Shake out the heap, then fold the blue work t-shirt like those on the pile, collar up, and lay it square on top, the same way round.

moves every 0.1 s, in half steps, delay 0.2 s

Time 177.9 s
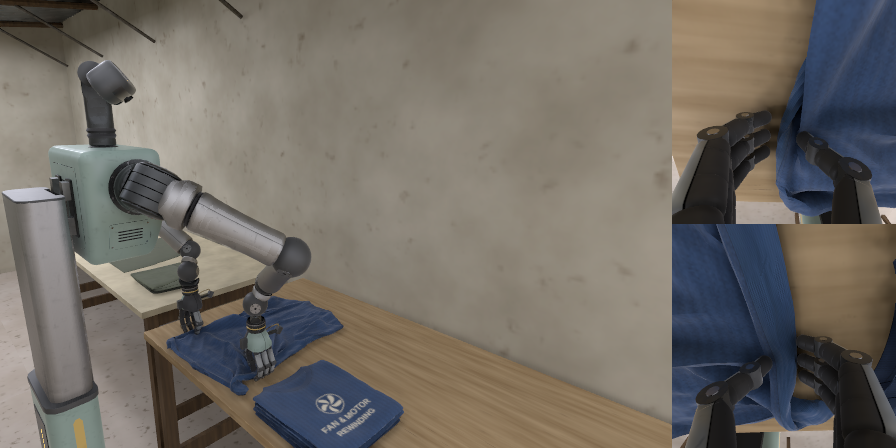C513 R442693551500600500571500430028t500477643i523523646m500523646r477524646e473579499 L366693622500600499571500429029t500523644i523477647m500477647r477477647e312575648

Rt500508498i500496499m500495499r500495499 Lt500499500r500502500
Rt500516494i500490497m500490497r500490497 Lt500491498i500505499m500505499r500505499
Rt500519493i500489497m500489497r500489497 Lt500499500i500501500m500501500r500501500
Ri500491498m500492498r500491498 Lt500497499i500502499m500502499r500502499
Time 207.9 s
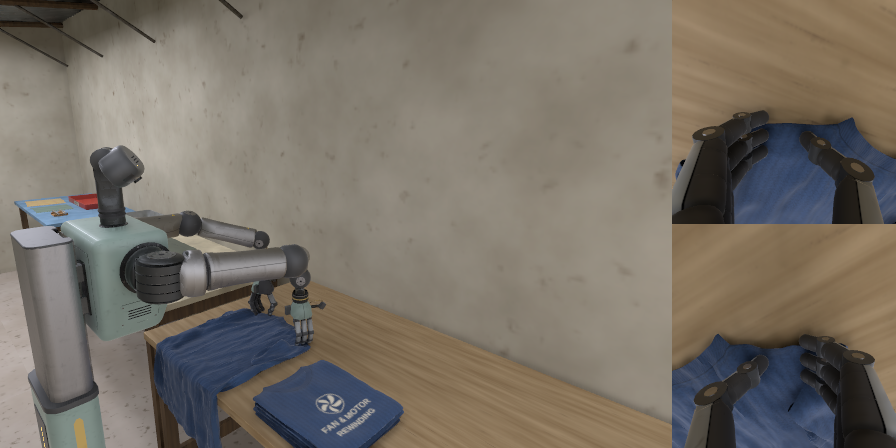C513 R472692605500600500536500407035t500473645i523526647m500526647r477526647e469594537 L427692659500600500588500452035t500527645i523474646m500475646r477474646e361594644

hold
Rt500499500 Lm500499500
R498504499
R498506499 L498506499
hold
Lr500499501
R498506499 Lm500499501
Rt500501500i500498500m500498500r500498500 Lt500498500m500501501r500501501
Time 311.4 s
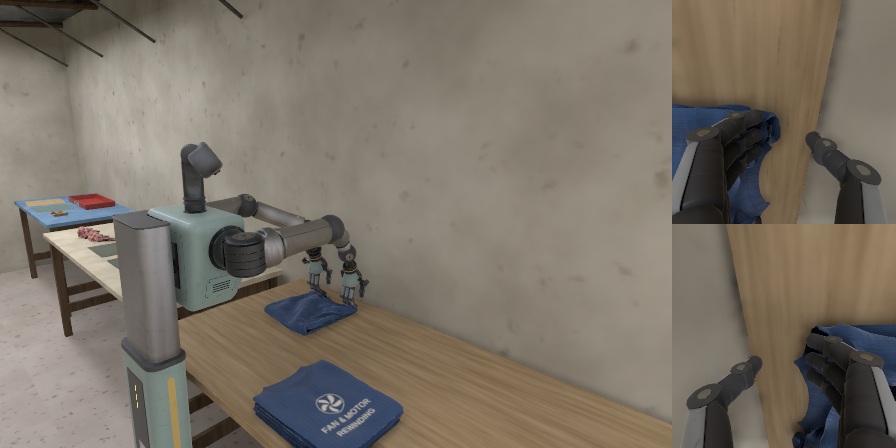C513 R528685676520596520433529432049t500466645i523534646m500533647r477533646e497586594 L488685715520596520567471568050t500534645i523467647m500467646r477467646e408584682

R483450479486500511500 L484450486490500513500
R473448472485500513500 L477448478487500514500
R468454465485500513500 L469456468487500514500
R466464460486500511500 L463466461487500514500
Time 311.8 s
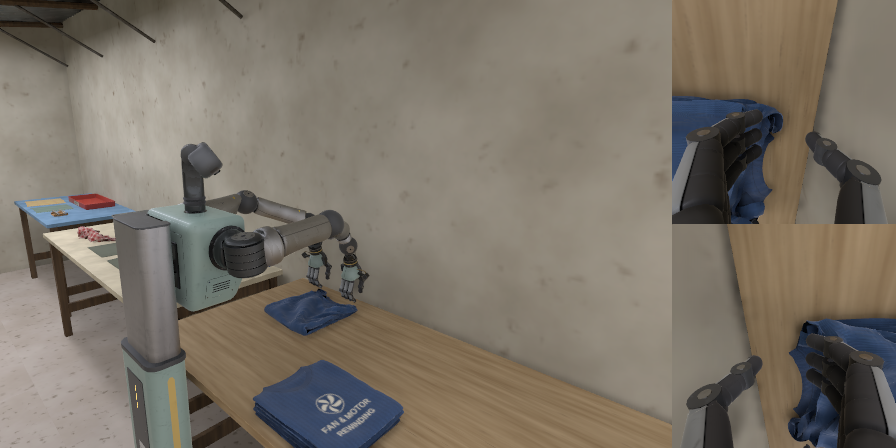C513 R525676673514598513431519430050t500466645i523534646m500533647r477533646e496579595 L486676713514598514569480570050t500534645i523467647m500467646r477467646e409578681

R463474461489500510500 L460474459488500512500
R470484466491500509500 L463484465491500509500
R477490474492500507500 L473490474495500506500
R487496485 L487496485496500505500
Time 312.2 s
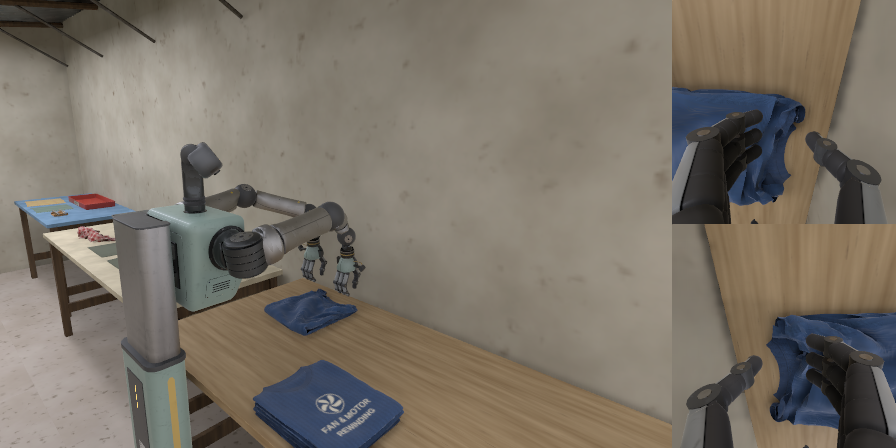C513 R518668665505600505430507429050t500466645i523534646m500533647r477533646e498574592 L478668705505600505570493571050t500534645i523467647m500467646r477467646e406572682

L495500496
R499502497
hold
L498502499t500498500i500502500m500501500r500501500
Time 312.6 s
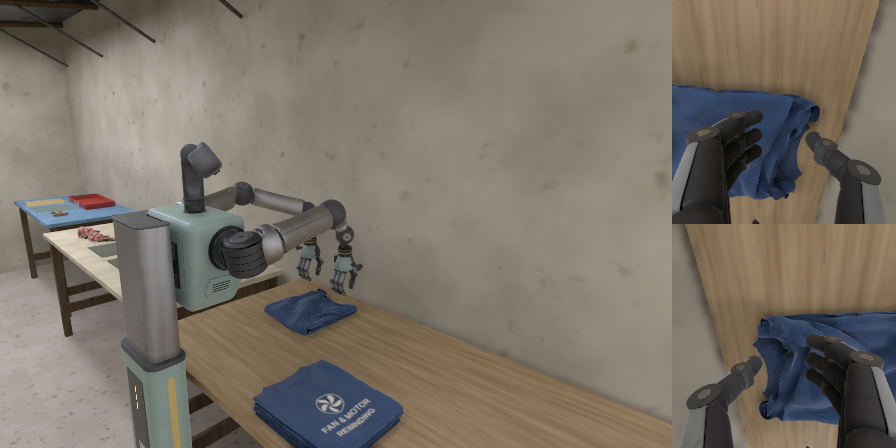C513 R516668663503600502430504429050t500466645i523534646m500533647r477533646e498573592 L476667702503600503571496571050t500534645i523467647m500467646r477467646e406572682

L504504506501498498500t500495500i500505500m500504500r500505500
L511508514502494496500i500505500
L516516523504488495500t500496500m500504500r500505500
L520522529506484492500m500501500r500501500
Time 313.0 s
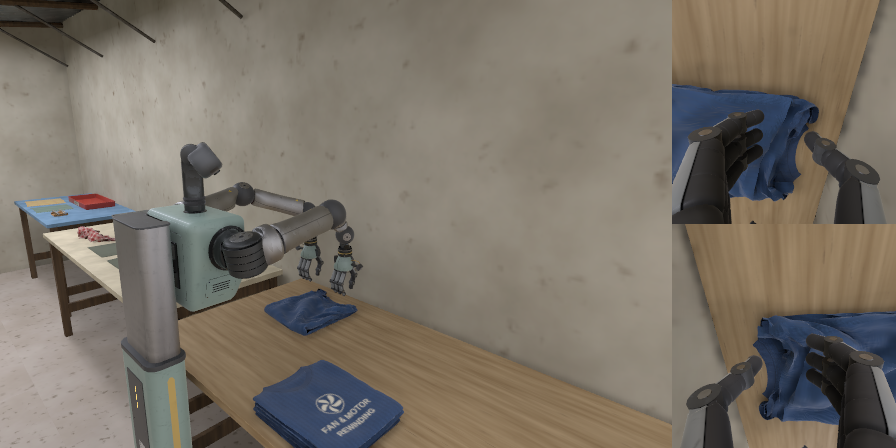C513 R515667663503600502430503429050t500466645i523534646m500533647r477533646e498573592 L477668704504600503569495572044t500531645i523471647m500469646r477470646e406573682

L522526528506484492500t500492498i500505499m500504500r500504499
L522530528504482491500t500499500i500501500m500502500r500501500
L522534524504482491500
L518538522507482490500
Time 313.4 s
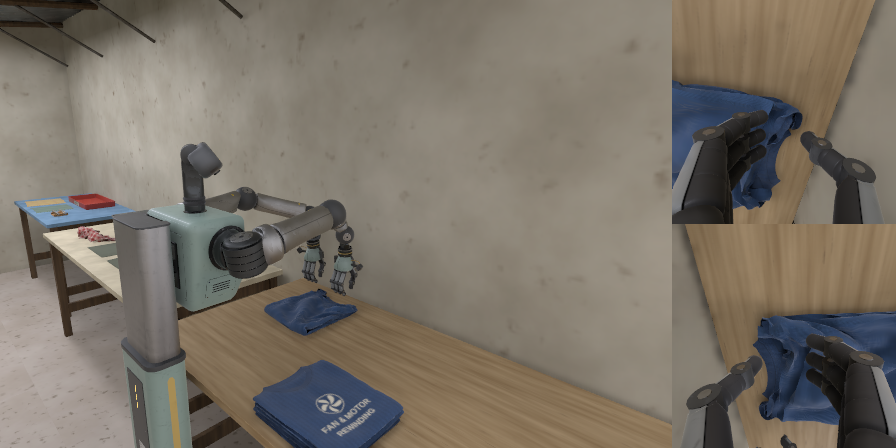C513 R515668663503600502430503429050t500466645i523534646m500533647r477533646e498573592 L482674710508599507559489580036t500526644i523474646m500473646r477474646e409579681

L516540518506486492500
L513540515504490495500
L509534509
L505526504501498498500
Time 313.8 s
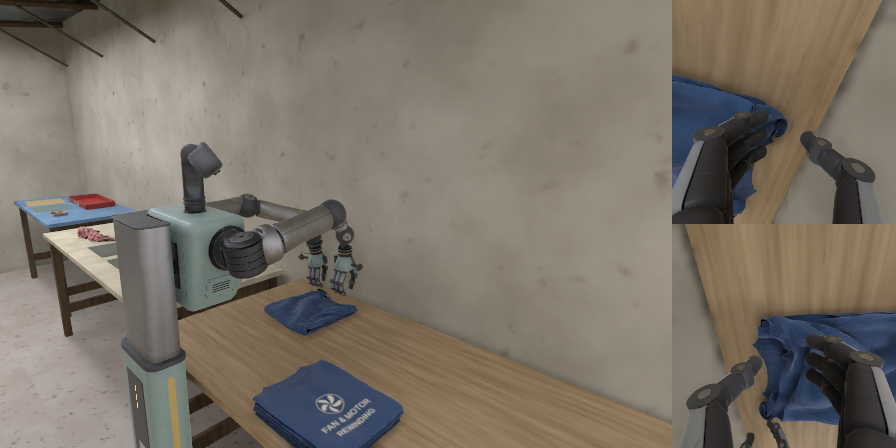C513 R515668663503600502430504429050t500466645i523534646m500533647r477533646e498573592 L485682715512599512549484585038t500528645i523473647m500473646r477473646e412586679

L502514501
hold
hold
hold
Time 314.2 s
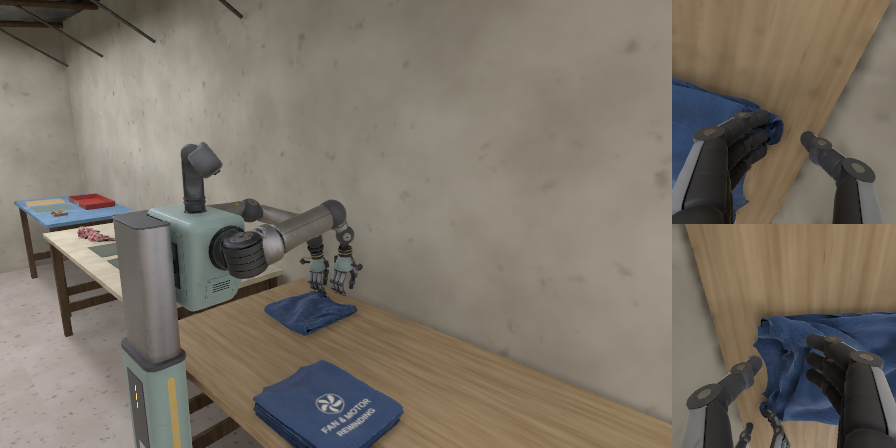C513 R515668663503600502430504429050t500466645i523534646m500533647r477533646e498573592 L486686716513598512549483586038t500528645i523473647m500473646r477473646e413589678

L498502499
L498508499
L498512499
L498512499
L498510499
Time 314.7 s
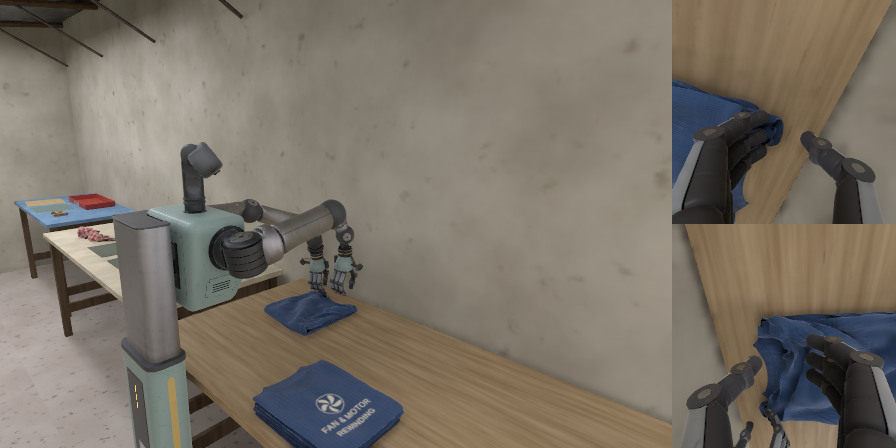C513 R515668663503600502430503429050t500466645i523534646m500533647r477533646e498573592 L486687716513598512549483586038t500528645i523473647m500473646r477473646e413590678

L498512499
L498512499
L497512496
L497512496
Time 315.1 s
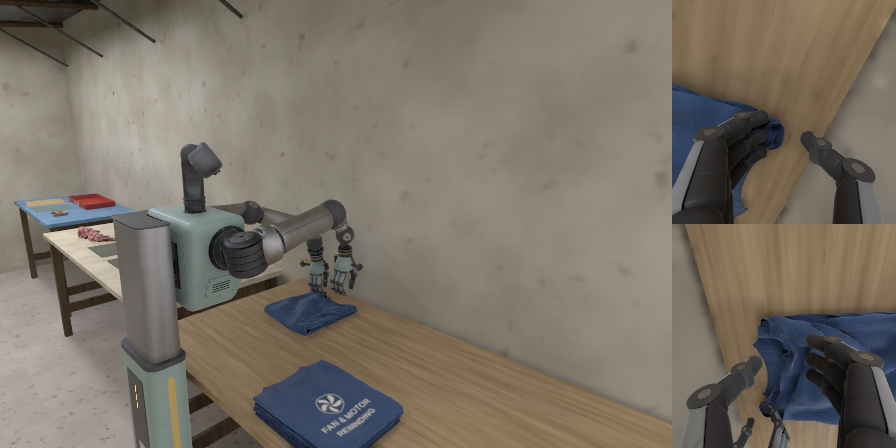C513 R515668663503600502430503429050t500466645i523534646m500533647r477533646e498573592 L486690716513598512549483586038t500528645i523473647m500473646r477473646e414591677

L498512499
Lm500500501
L498500499
hold
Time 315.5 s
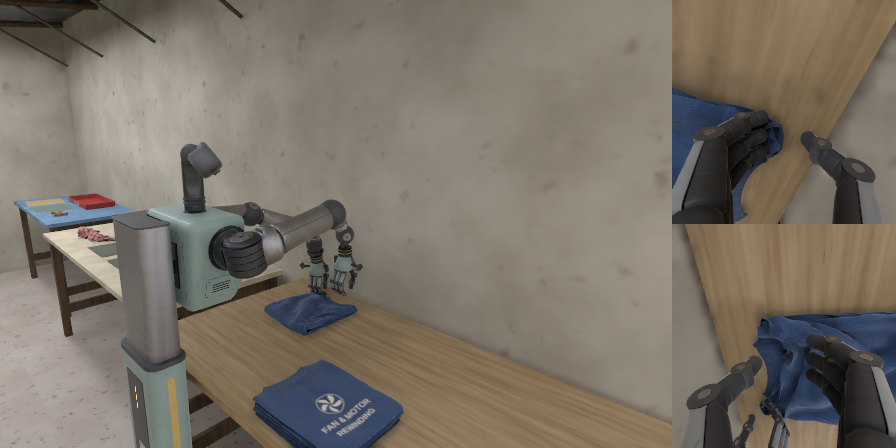C513 R515667663503600502430504429050t500466645i523534646m500533647r477533646e498573592 L486691716513598512549483586037t500528645i523474647m500473646r477473646e414592677

Li500499500
hold
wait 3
L499502497502500501500
Lt500499500i500501499m500501500r500501500
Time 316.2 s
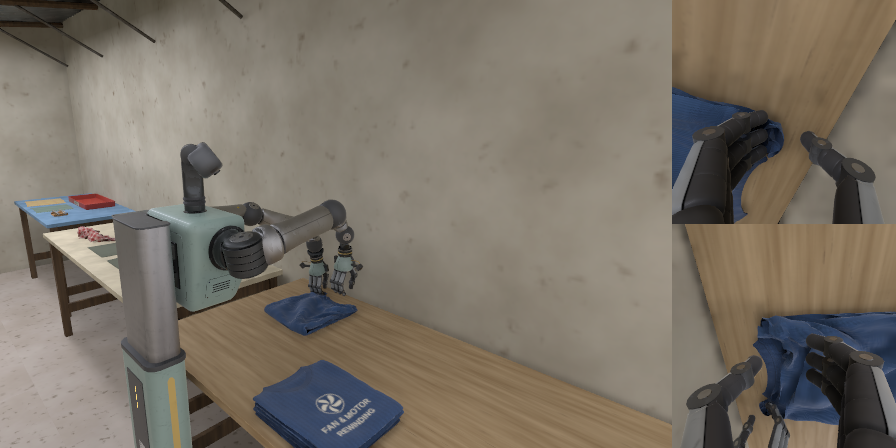C513 R515668663503600502430503429050t500466645i523534646m500533647r477533646e498573592 L486691716512598512549483586037t500528645i523473647m500473647r477473646e414592677

Li500501500r500500501
Lt500495499i500503500m500503500r500502500
L497502496t500498500i500502500r500502500
Lt500495500i500505500m500505500r500505500
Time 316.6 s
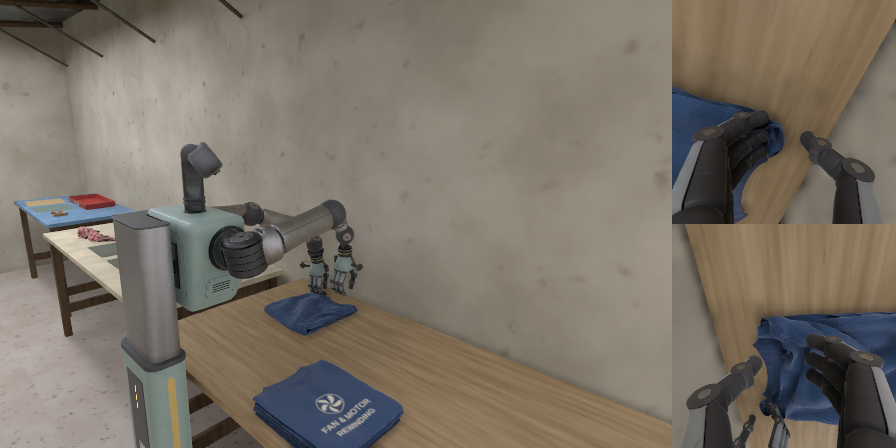C513 R515668663503600502430504429050t500466645i523534646m500533647r477533646e498573592 L486691716512598512549483586035t500527645i523474646m500474647r477474647e414592677

L497500496i500505500m500505500r500505500
L497500496t500496500m500505500r500505500
L495500496t500496500i500505500m500505500r500505500
Lt500496500i500505500m500505500r500505500
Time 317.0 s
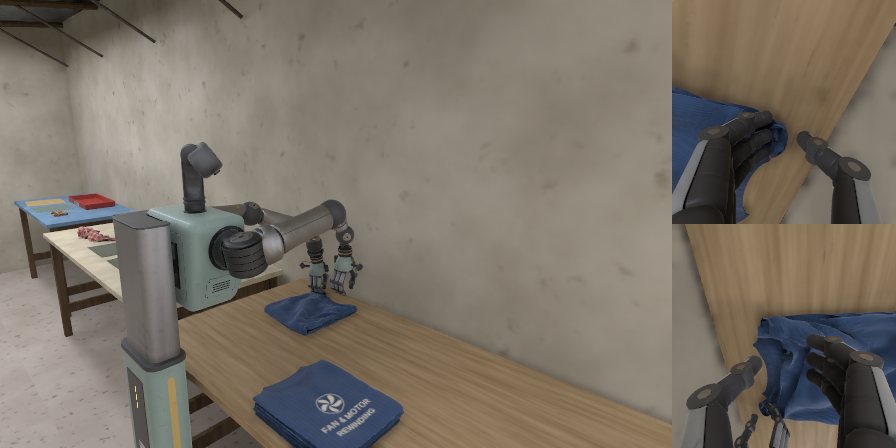C513 R515668663503600502430503429050t500466645i523534646m500533647r477533646e498573592 L486691715512598513549483586025t500523645i523479646m500480646r477479647e414592677

L497502496t500496500i500505500m500505500r500505500
L498502495t500496500i500505500m500505500r500505500
Lt500496500i500505500m500505500r500505500
L497500496t500496500i500505500m500505500r500505500
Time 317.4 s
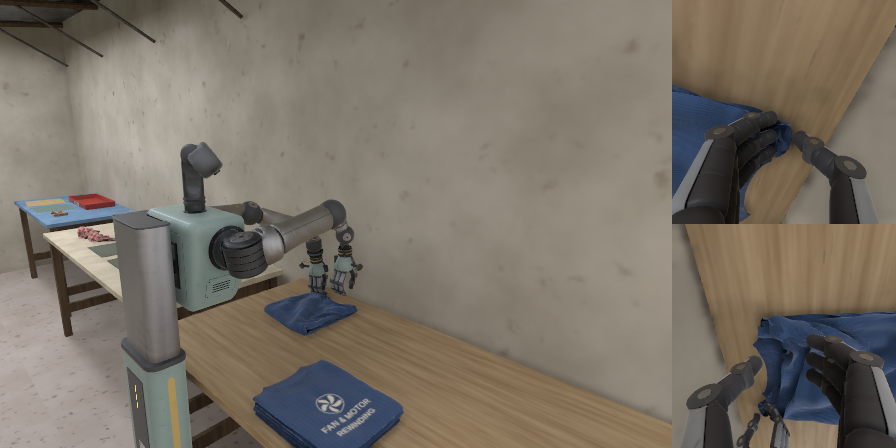C513 R515668663503600502430503429050t500466645i523534646m500533647r477533646e498573592 L485691715512598513549483586015t500518645i523485647m500485647r477485647e413591678

Lt500496500i500505500m500505500r500505500
Lt500496500i500505500m500505500r500505500
L499502497t500496500i500505500m500505500r500505500
Lt500496500i500505500m500505500r500505500
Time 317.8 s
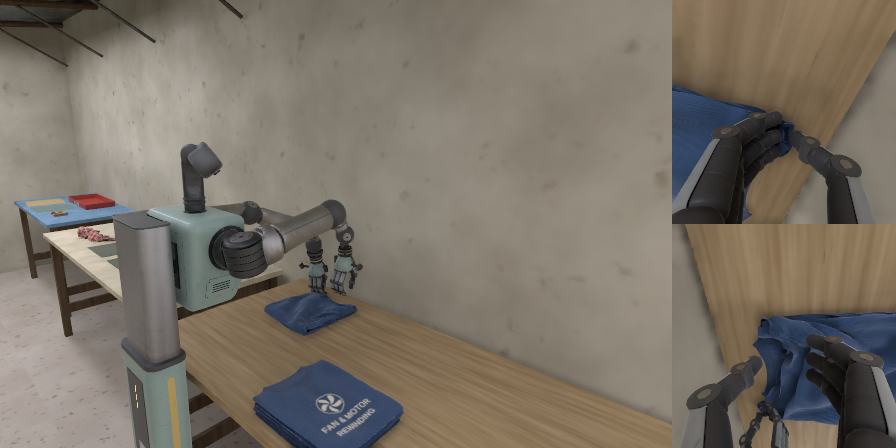C513 R515668663503600502430503429050t500466645i523534646m500533647r477533646e498573592 L485691714512598513549483586005t500514645i523490647m500491647r477490647e413591678

Lt500496500i500505500m500505500r500506500
L498502499t500496501i500506500m500506500r500506500
Lt500495500i500506500m500506499r500506500
Lt500494499
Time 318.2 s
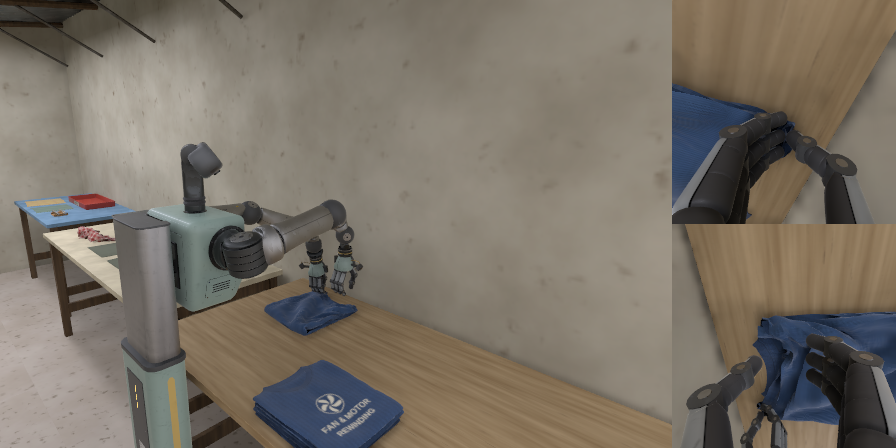C513 R515668663503600502430504429050t500466645i523534646m500533647r477533646e498573592 L485691714512598513549483586000t500512646i523496647m500494648r477496647e413591678

Lt500494498i500502499r500503499
L498502499t500488495i500505497m500510496r500505497
Lt500483492i500507496m500513494r500508496
Lt500482491i500507497m500514494
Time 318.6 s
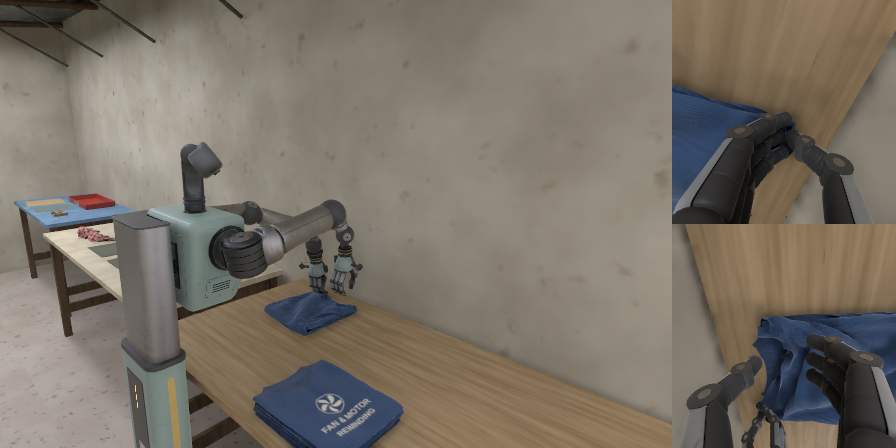C513 R515668663503600502430503429050t500466645i523534646m500533647r477533646e498573592 L485691714512598513549483586000t500511646i523500646m500494649r477500646e413591678

L499502497i500504498
hold
hold
L498502499
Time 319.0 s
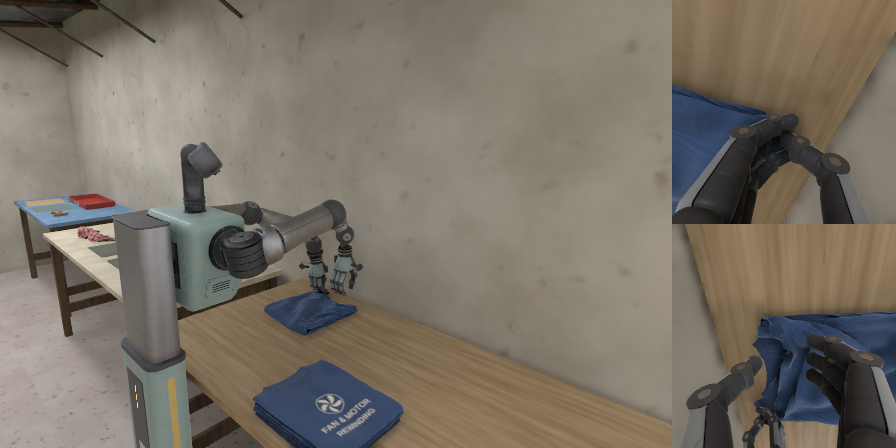C513 R515668663503600502430504429050t500466645i523534646m500533647r477533646e498573592 L485691714512598513549483586000t500503643i523507643m500493649r477507644e413592678

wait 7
L497500496
L497494496
L497488496
L495482496
L494480495
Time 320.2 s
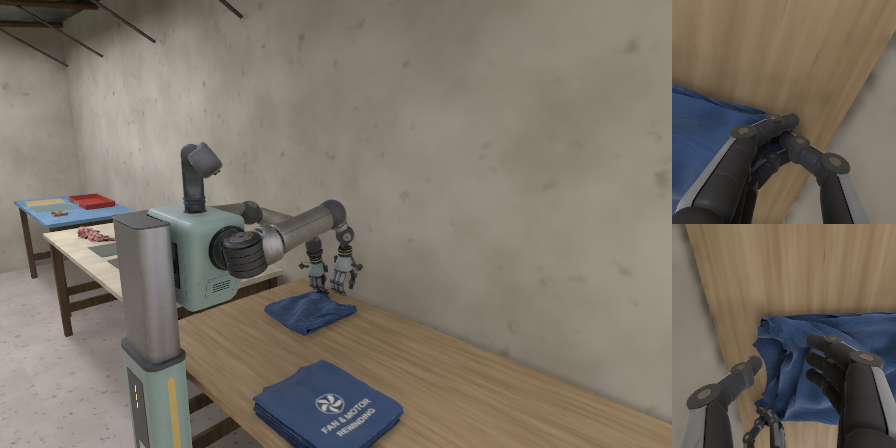C513 R515668663503600502430503429050t500466645i523534646m500533647r477533646e498573592 L485690714512598513549483586000t500503643i523507643m500492649r477507644e412591679

L495482496t500490495
L495486496
L495490496
hold
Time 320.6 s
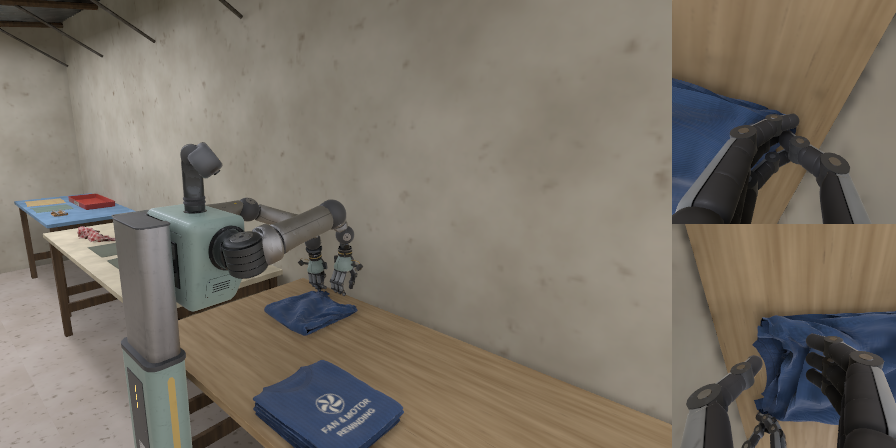C513 R515668663503600502430503429050t500466645i523534646m500533647r477533646e498573592 L484686714512598513549483586000t500503643i523507643m500492649r477507643e410588680

hold
Lt500504502i500490504m500504497r500490503
hold
L499500497t500503501i500492503m500505497
